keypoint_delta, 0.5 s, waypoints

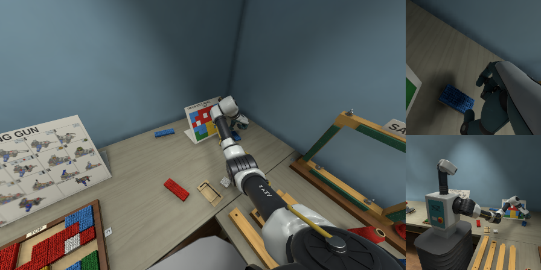R 226 528 609, 0 100 0, 92 0 39, 29, tips 16 16 107, 16 77 107, 6 44 74, -10 40 66, -22 39 60. Base. Head -26 38. Camera 600, 3 69 72, 100 -5 0

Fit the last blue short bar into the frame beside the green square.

R499499498t500500500i500500500m500500500r500500500l500500499 B503498495
